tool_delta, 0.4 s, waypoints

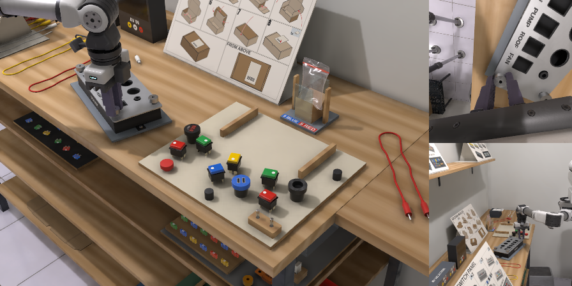R -248 666 1033, -1 100 0, 37 0 93, 20. Base. Camera 736, -2 60 80, 100 4 0

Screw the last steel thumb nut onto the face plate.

R500500502500500617480 B500500500
